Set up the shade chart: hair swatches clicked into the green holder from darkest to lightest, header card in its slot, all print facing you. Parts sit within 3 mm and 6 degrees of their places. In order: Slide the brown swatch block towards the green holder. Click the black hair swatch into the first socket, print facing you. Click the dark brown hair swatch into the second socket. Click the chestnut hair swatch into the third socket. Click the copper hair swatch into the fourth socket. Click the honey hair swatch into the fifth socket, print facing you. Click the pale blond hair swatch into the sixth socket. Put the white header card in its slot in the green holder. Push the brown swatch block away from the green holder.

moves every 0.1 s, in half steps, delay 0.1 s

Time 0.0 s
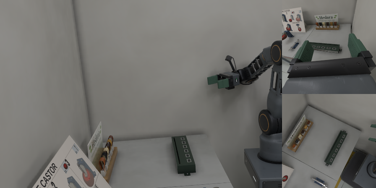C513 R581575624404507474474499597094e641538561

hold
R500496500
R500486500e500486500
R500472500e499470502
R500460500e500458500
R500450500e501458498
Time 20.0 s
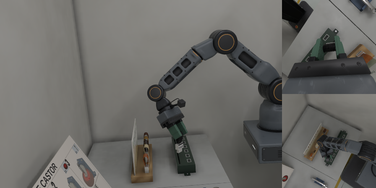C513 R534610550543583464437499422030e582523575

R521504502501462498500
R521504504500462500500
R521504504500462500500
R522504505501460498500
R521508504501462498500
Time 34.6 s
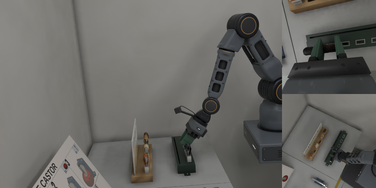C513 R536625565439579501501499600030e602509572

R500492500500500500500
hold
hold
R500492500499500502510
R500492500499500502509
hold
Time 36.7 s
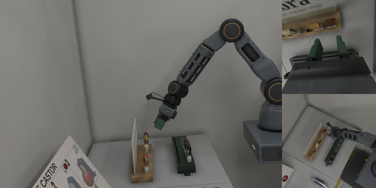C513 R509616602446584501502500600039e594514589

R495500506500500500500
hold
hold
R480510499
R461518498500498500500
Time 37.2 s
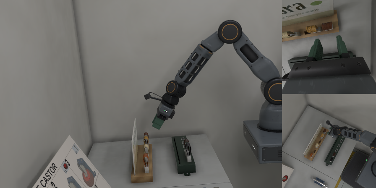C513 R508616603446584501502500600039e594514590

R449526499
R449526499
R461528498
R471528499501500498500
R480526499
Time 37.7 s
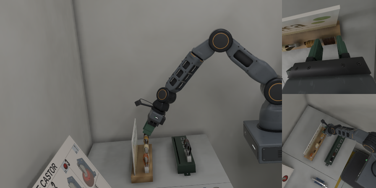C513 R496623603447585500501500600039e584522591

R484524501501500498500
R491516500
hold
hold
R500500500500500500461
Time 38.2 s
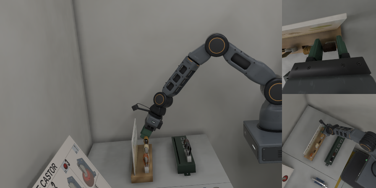C513 R494627603448585501501500600039e580527591

hold
hold
hold
hold
hold
R500496500
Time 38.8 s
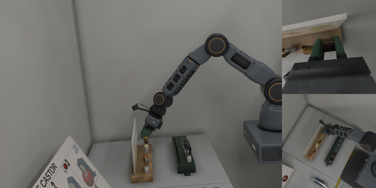C513 R494627603448585501501500600030e580527591

R500478500
R503458499499500502500
R516448495
R534448490
R556454474501500498500
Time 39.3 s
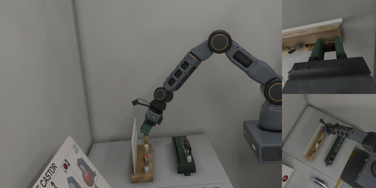C513 R495620602447585501501500600030e584522590

R574462459
R583478443
R582492432498498499500
R580502426
R577504427497496501500
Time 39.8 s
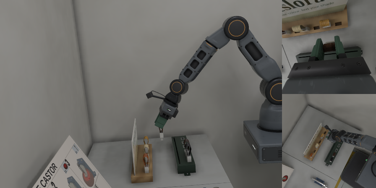C513 R514612591448585501501500600030e599510584

R574510439
R566518455499500502500
R554524473
R540524487501502498500
R522516496
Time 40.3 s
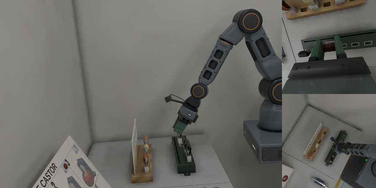C513 R532615577446584500500500600030e609505579

hold
hold
hold
R508508502501500498500
R514516503
R510516503501502498500
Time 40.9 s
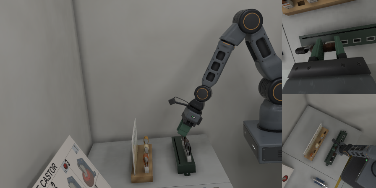C513 R536618577448585500501500600030e609505579

R502514501
R498514499499500497500
R498516499
R500512500
hold
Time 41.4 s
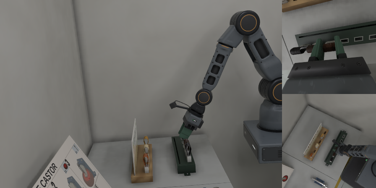C513 R537622577449586501501500600030e606507579

hold
hold
R500510500
R500520500503502499500
R498524499
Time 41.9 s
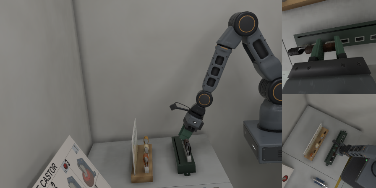C513 R537624577449586501501500600030e604507579

R500522500
R500522500
R500520500
R500510500
R500498500499500497500
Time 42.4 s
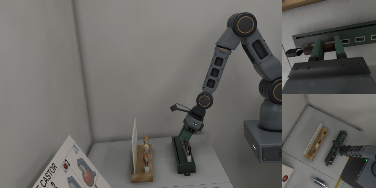C513 R537625577448585502502499600030e602508578

R500496500
hold
hold
R498494499500500500510
R498494499500500500509
hold
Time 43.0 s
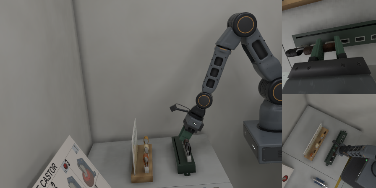C513 R537625577449586502502499600030e603508578

hold
hold
R502502501
R500488500499498502500
R494464499499498506500
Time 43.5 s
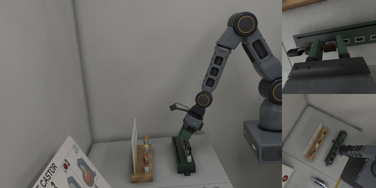C513 R536624577449586502502499600039e604508578

R484448492500498509500
R472446477501496512500
R464462461501496512500
R458484450500498509500
R458500445500498504500
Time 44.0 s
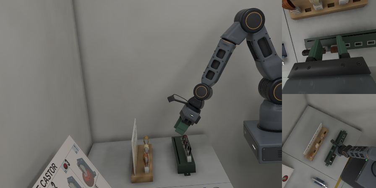C513 R531613572442581500499499600039e610505577

R460502446503498504500
R465502451
R465502453501500503500
R467502454502502501500
R469502455
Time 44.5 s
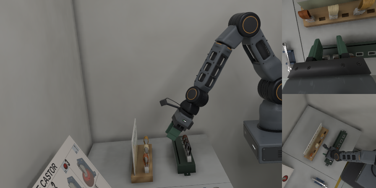C513 R521614559439579501498498600039e603509571

R472504459501502498500
R471504460499502497500
R472504459498502495500
R472502459498502495500
R475502460496502494500
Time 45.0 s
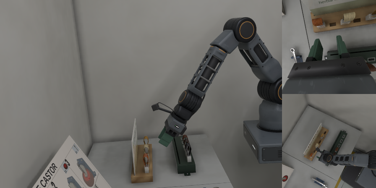C513 R512615546441581502500497600039e595514565

R477504466494502495500
R482502473496502496500
hold
R499500497
hold
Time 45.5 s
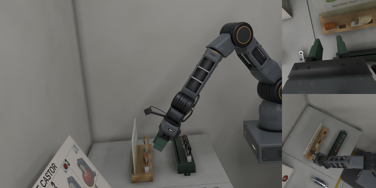C513 R507615539444583501502500600039e593517562

hold
R480510508499498502500
R461518511499496502500
R448528510
R450530501
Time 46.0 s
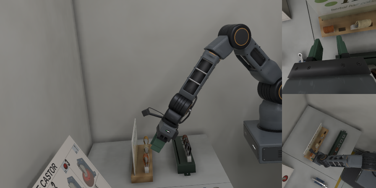C513 R503617541444583500500500600039e590519562

R460530500
R470528501501498498500
R478526500
R482524500
R490516502
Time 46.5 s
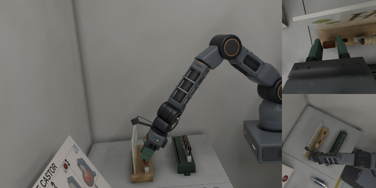C513 R494625541445583500499500600039e581528561

hold
R500498500
R500498500500500500461
hold
hold
